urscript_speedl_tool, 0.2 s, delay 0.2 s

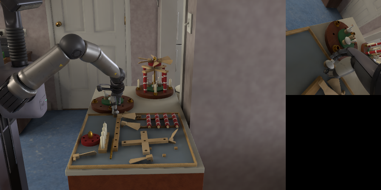R -136 563 1278, 4 97 -24, -18 24 95, 34, tips 13 16 104, 20 63 105, 5 63 105, -8 34 56. Base. Camera 598, 0 35 94, 100 1 0

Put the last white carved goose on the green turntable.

speedl(in_tool([0.000, 0.000, 0.000, 0.00, 0.00, 0.00]), a=5)
rq_move(181)
set_thumb([0.000, 0.006, 0.000])
set_index([0.000, -0.006, 0.000])
set_middle([0.000, -0.008, 0.000])
set_ring([0.000, 0.000, 0.000])
set_base([0.000, 0.000, 0.00])
